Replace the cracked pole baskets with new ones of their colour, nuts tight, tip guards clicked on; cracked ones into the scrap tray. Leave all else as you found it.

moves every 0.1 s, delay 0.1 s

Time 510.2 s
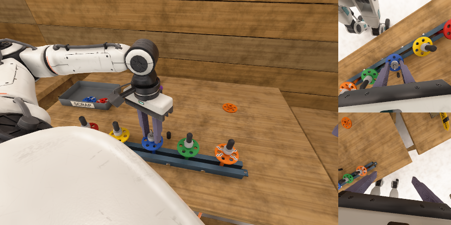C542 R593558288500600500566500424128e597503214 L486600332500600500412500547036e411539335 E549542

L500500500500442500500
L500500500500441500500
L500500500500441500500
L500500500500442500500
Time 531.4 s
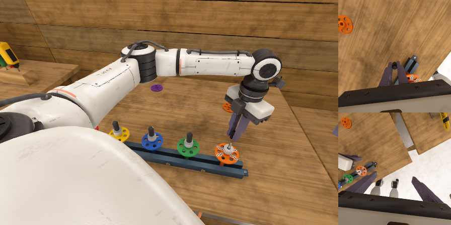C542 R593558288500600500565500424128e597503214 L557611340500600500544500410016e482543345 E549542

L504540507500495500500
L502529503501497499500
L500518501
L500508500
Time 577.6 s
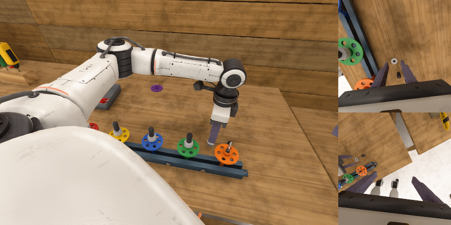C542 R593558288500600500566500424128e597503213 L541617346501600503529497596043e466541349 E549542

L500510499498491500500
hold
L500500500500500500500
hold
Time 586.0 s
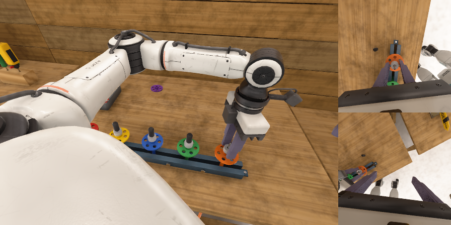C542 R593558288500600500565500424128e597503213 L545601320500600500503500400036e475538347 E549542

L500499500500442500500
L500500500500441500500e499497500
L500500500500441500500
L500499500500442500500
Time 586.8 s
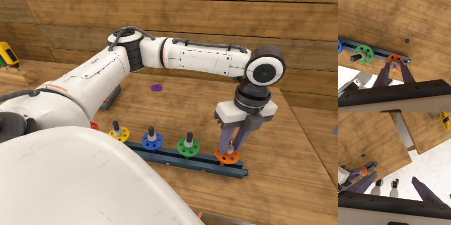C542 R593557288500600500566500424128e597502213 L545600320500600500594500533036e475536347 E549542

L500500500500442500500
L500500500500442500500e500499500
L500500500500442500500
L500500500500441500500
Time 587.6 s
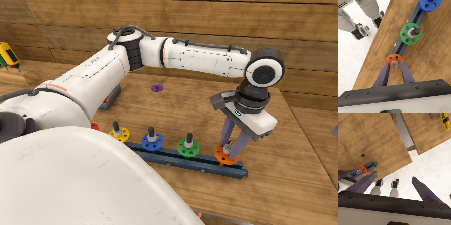C542 R593558288500600500566500424128e597502213 L545600320500600501449500586036e475535347 E549542

L500500500500441500500e500498500
L500500500500441500500
L500500499500442500500
L500500500500442500500e499496500
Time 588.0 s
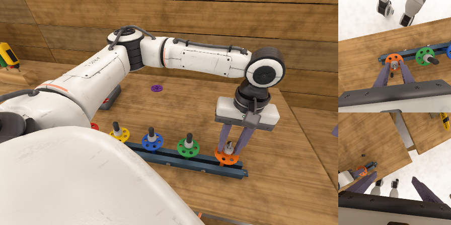C542 R593558288500600500566500424128e597502213 L545600320500600500401500515036e475535347 E549542

L500500500500442500500
L500500500500445499463
L500500500500464499500
L500500500500489500500
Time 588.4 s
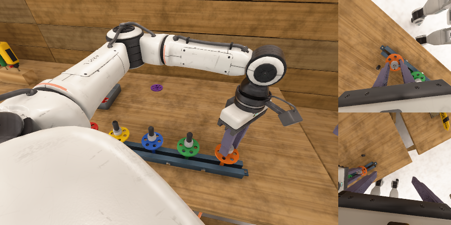C542 R593557288500600500565500424128e597502213 L545600320500600500425500434036e475534347 E549542

L500500500500520500500
L500500500500546500500
L500500500500557501500e501500500
L500500500500558500500
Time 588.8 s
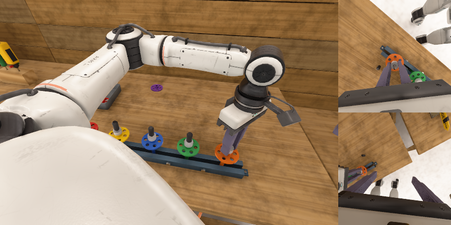C542 R593557288500600500566500424128e597502213 L545600320500600500412500453025e475534347 E549542

L500500500500558500500
L500500500500559500500e500500500
Re501503501 L500500500500559500500
L500500500501558500500
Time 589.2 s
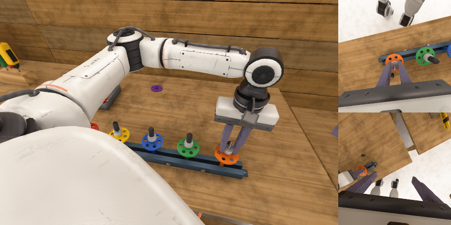C542 R593558288500600500566500424128e597502213 L545601320500600500408500538025e475536347 E549542

L500500500500558500500e500500500
L500500500500559500500
L500500500501559500500
L500500500500558500500
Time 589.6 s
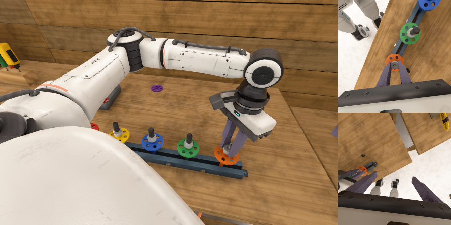C542 R593558288500600500565500424128e597503213 L545601320500600500471500596025e475536348 E549542

L500500500500558500500e499499500
L500500500501559500500
L500500500500559500500
L500500500500559500500e500500500
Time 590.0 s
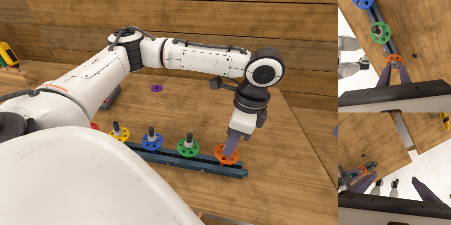C542 R593558288500600500565500424128e597503214 L545600320500600500556500583025e475536347 E549542

L500500500500558500500
L500500500500558500500
L500500500500559499500e499500500
L500500500500559500500
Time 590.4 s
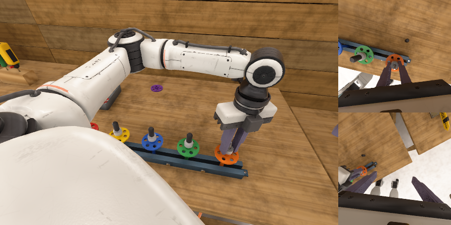C542 R593558288500600500566500424128e597503213 L545601320500600500600500509025e475537347 E549542

L500500500500558500500
L500500500500558500500e500501500
L500500500500559500500
L500500500500559500500
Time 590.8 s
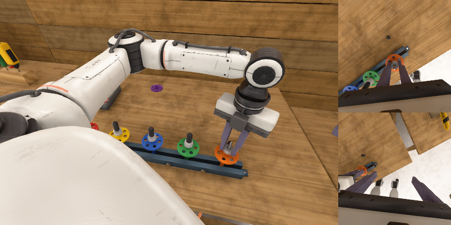C542 R593558288500600500566500424128e597503213 L545601320500600500570500429025e475537347 E549542

Re500501500 L500500500500558500500e499498500
L500500500500554500512
L500500500500536500500
L500500500500516500500
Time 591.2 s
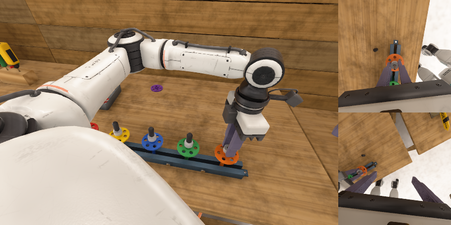C542 R593558288500600500565500424128e597503213 L545601320500600500491500400025e475537347 E549542

hold
hold
hold
hold
hold
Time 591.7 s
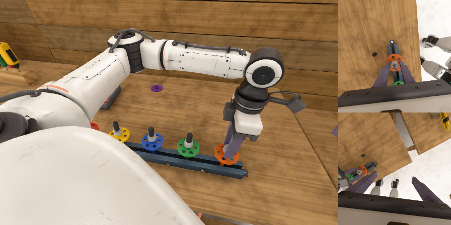C542 R593558288500600500565500424128e597503213 L545601320500600500478500403037e475537347 E549542

L500500500500475500500
L500500500500451500500
L500500500500443500500e499498500
L500500500500442500500
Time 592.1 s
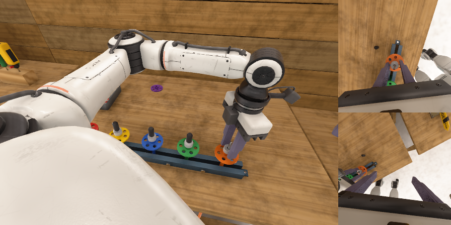C542 R593558288500600500566500424128e597503214 L545601320500600500524500403037e475537347 E549542

L500500500500441500500
Re499500500 L500500500500441500500e499498500
L500500500500442500500
L500499500500442500500
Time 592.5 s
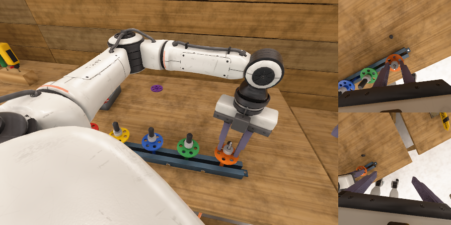C542 R593558288500600500565500424128e597503213 L545601320500600500591500458037e475537347 E549542

L500500500500442500500e499497500
L500500500500441500500
L500500500500441500500
L500500500500442500500
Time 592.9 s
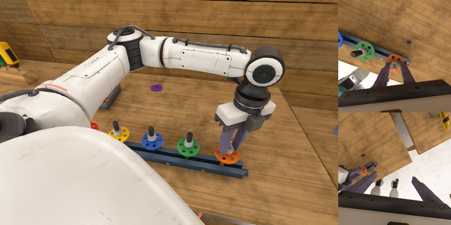C542 R593557288500600500565500424128e597503213 L545600320500600500590500544037e475535347 E549542

L500500500500442500500
L500500500500442500500e500498500
L500500500500442500500
L500500500500441500500
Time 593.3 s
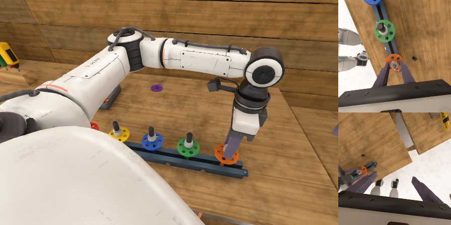C542 R593558288500600500566500424128e597503213 L545600320500600500524500597037e475536347 E549542

L500500500500441500500e500499500
L500500500500442500500
L500500500500442500500
L500500500500442500500e500498500
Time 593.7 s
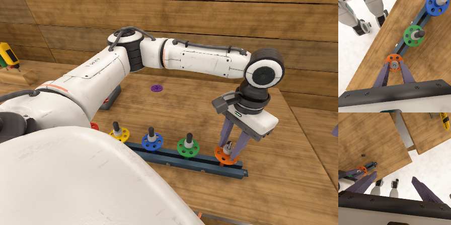C542 R593558288500600500566500424128e597503213 L545601320500600500440500580037e475536347 E549542

L500500500500441500500
L500500500500441500500
L500500500500442499500e499499500
L500500500500442499500
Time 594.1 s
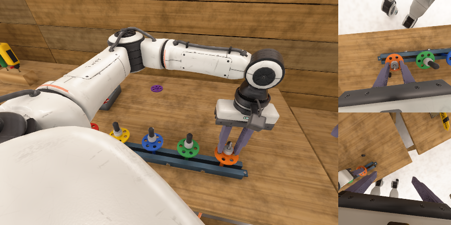C542 R593559288500600500565500424128e597503213 L545601320500600500400500504037e475536347 E549542

L500500500500442500500e500498500
L500500500499445500463
L500500500500464500500
L500500500500489500500
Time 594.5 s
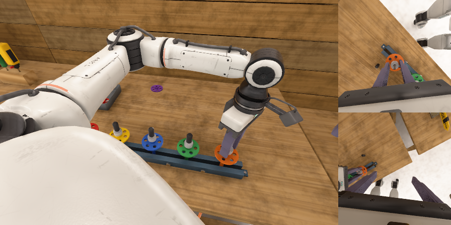C542 R593558288500600500566500424128e597503213 L545601320500600500429500429037e475535347 E549542

L500500500500520500500
L500500500500546500500e499497500
L500500500500557500500
L500500500500558500500
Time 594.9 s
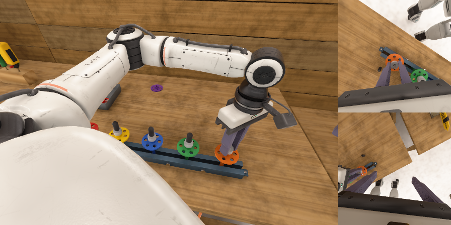C542 R593558288500600500565500424128e597502213 L545600320500600500407500463026e475534347 E549542

L500500500500558500500
L500500500500559500500e500500500
L500500500500559500500
L500500500500558500500
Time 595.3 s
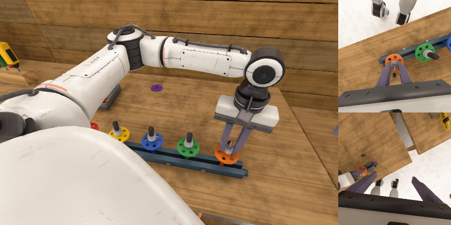C542 R593558288500600500566500424128e597503214 L545600320500600500413500548026e475535347 E549542

L500500500500558500500
L500500500500559500500e500500500
L500500500500559500500
L500500500500558500500
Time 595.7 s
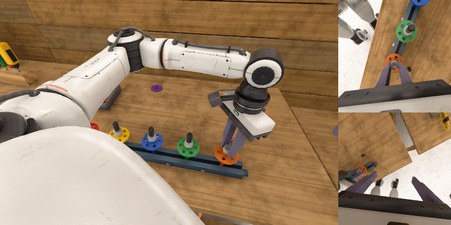C542 R593558288500600500566500424128e597503213 L545601320500600500482500598026e475536347 E549542

Re499500500 L500500500500558500500e500499500
L500500500500559500500
L500500500500559500500
L500500500500558500500
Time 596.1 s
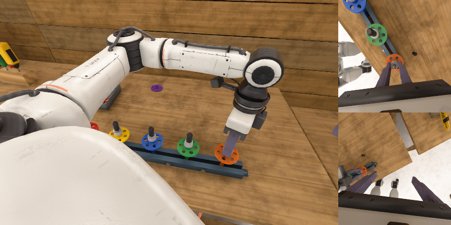C542 R593558288500600500566500424128e597502213 L545601320500600500565500576026e475536348 E549542

L500500500500558500500e500499500
L500500500500558500500
L500500500500559500500
L500500500501559500500
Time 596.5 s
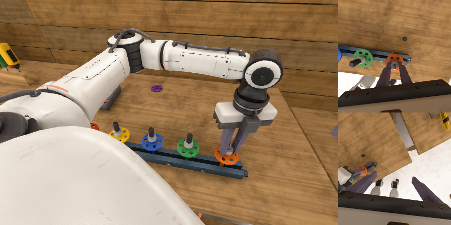C542 R593558288500600500566500424128e597503213 L545601320500600500600500498026e475537348 E549542

Re499500500 L500500500501558500500e500498500
Re501504501 L500500500500558500500
L500500500500559500500
L500500500500559500500
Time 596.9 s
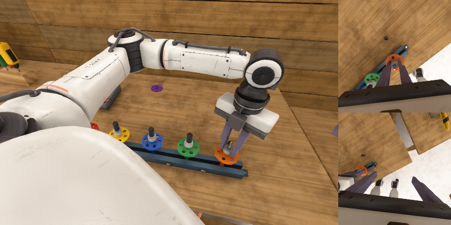C542 R593558288500600500566500424128e597503213 L545601320500600500562500421026e475536347 E549542

L500500500500558500500
L500500500500555500511e500499501
L500500500500536500500
L500500500500515500500
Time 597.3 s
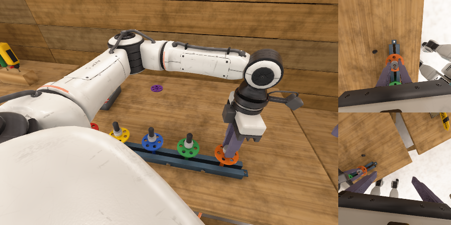C542 R593558288500600500566500424128e597503213 L545601320500600500491500400026e475537347 E549542

L500500500500504500500
hold
L500500500500500500500
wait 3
L500500500500475500500
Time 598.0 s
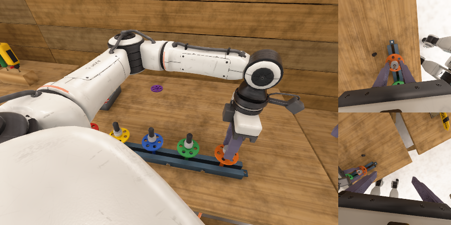C542 R593559288500600500565500424128e597503213 L545602320500600500477500403037e475537347 E549542

L500500500500451500500
Re499500500 L500500500500443500500e500497500
L500500500500442500500
L500499500500441500500
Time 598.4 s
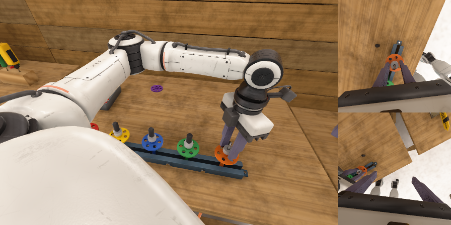C542 R593558288500600500565500424128e597503213 L545601320500600500535500406037e475537347 E549542

L500500500500442500500
L500500500500442500500e499499500
L500500500500442500500
L500500500500442500500
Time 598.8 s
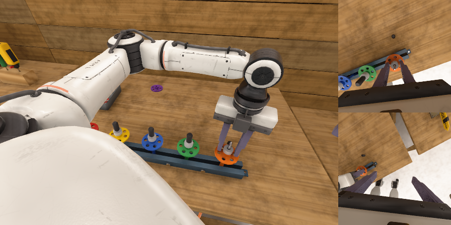C542 R593558288500600500566500424128e597503213 L545601320500600500595500467037e475537348 E549542

L500500500500442500500e502497499
L500500500500441500500
L500500500500441500500
L500500500500442500500
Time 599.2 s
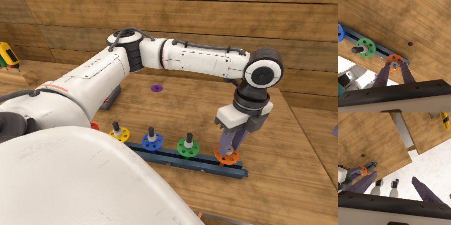C542 R593558288500600500566500424128e597503213 L545601320500600500585500553037e475536348 E549542

L500500500500446500463e502497499
L500500500500465500500
L500500500500485500500
L500500500499495500500
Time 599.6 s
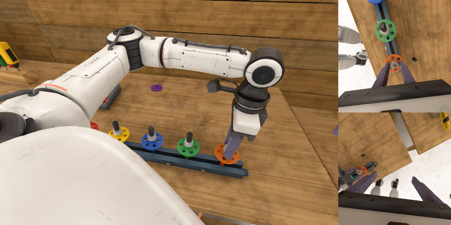C542 R593557288500600500565500424128e597503214 L545600320500600501528499596036e475535348 E549542

L500500500
hold
hold
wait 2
L500500500500524500500
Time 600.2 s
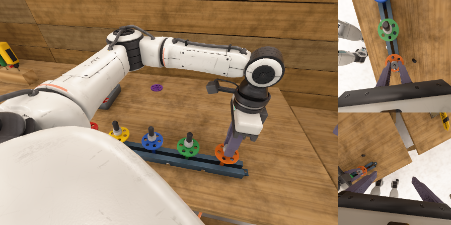C542 R593557288500600500566500424128e597503214 L545600320500600500524500597026e475535348 E549542

L500500500500548500500
L500500500500556500500e500500500
L500500500500556500500
L500500500500556500500
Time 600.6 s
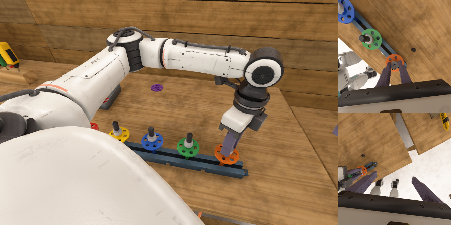C542 R593558288500600500566500424128e597503213 L545601320500600500579500561026e475536348 E549542

L500500500500556500500
L500500500500556500500e502498499
L500500500500554500500
L500500500500541500500
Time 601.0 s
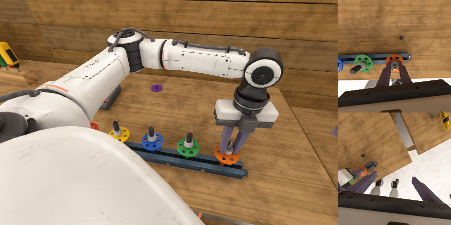C542 R593558288500600500565500424128e597503213 L545601320500600500598500482026e475536348 E549542

L500500500500526500500
L500500500500520500500
L500500500500519500500
L500500500500519500500
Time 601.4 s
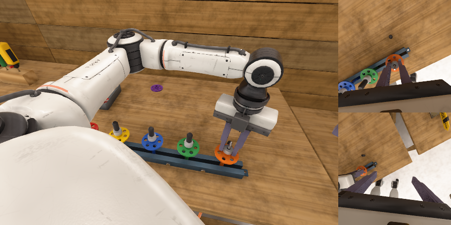C542 R593558288500600500565500424128e597503213 L545601320500600500582500443026e475537348 E549542

L500500500500519500500
L500500500500518500500
L500500500500518500500e499497500
L500500500500519500500
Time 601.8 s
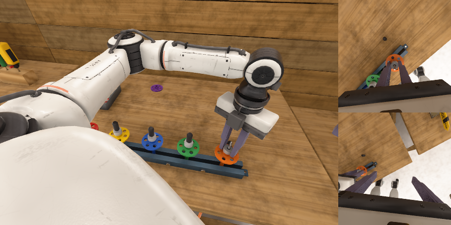C542 R593558288500600500566500424128e597503213 L545601320500600500564500423026e475537348 E549542

L500500500500519500500
L500500500500514500500
L500500500500510500500
L500500500500498500500
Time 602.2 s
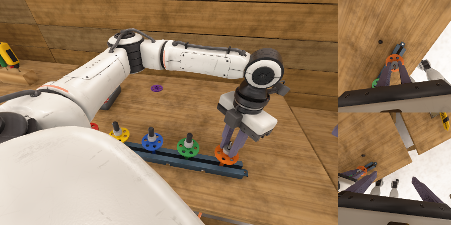C542 R593558288500600500566500424128e597503213 L545601320500600500545500411025e475537347 E549542

hold
hold
hold
hold
L500500500500505500500
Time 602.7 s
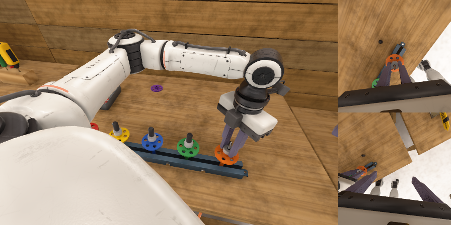C542 R593558288500600500566500424128e597503213 L545601320500600500547500412025e475537347 E549542

L500500500500511500500
L500500500500511500500
hold
hold
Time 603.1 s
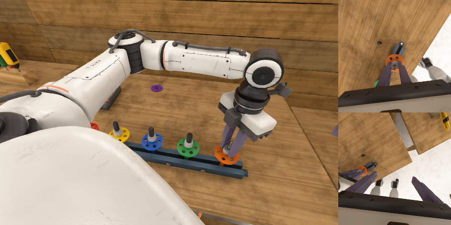C542 R593558288500600500565500424128e597503213 L545601320500600500539500408025e475537347 E549542

L500500500500502500519
hold
hold
hold
hold
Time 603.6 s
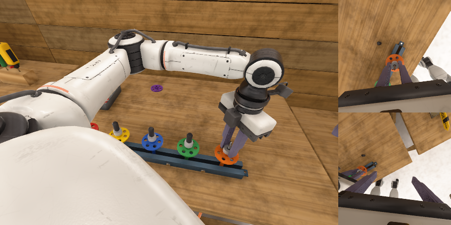C542 R593558288500600500566500424128e597503213 L545601320500600500537500407037e475537347 E549542

hold
L500497500
L500481500
L501465502
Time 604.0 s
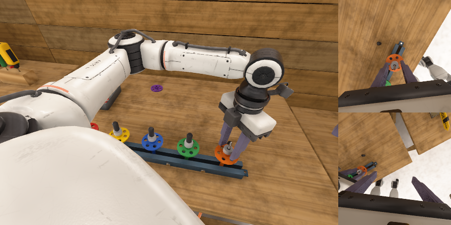C542 R593558288500600500566500424128e597503213 L545601320500600500536500407044e475537347 E549542

L505465508500498500500
L510477517500496500500
L514502524500495500500e507498498
L516526526500494500500e505507499
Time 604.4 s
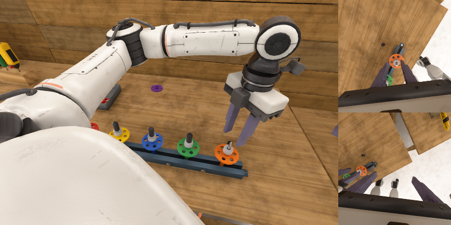C542 R593558288500600500565500424128e597503214 L547588324500600500539500408044e476532347 E549542

L516538526500494500500
L515541526501495500500
L514541525501495500500
L513540522501495499500
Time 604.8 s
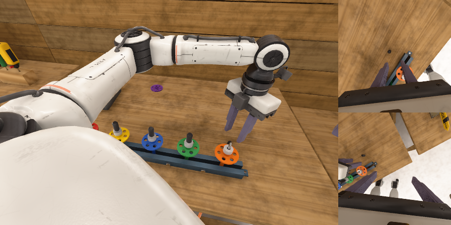C542 R593558288500600500566500424128e597503213 L554601335499600499547500412044e480537346 E549542

L510533516501496499500
L506523509
L503512504
hold
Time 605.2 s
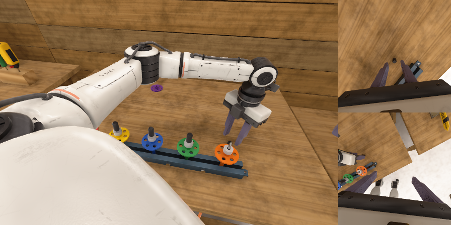C542 R593558288500600500566500424128e597503213 L558615342499600500552500414044e483544345 E549542

hold
L500500500
hold
hold
L500513500
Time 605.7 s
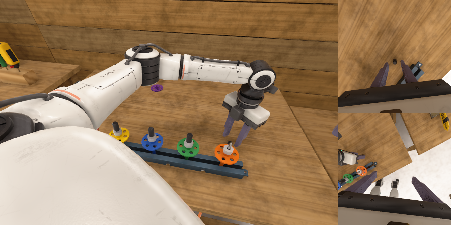C542 R593558288500600500566500424128e597503213 L558617342500600500552500414044e483544345 E549542

L500526500
L500526500
L500518500e500504499
L499509500
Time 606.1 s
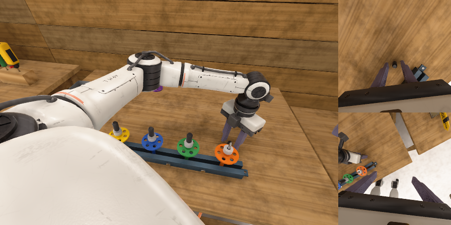C542 R593558288500600500566500424128e597503213 L558626342500600500552500414044e484548344 E549542

L500502500
hold
L500500500500500500460
L500500500500500500460
L500500500500500500460
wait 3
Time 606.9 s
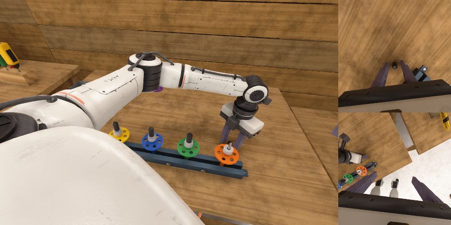C542 R593558288500600500566500424128e597503213 L558627342500600500552500414044e484548344 E549542

L500500500500500500464
hold
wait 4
L500487500
L500473500
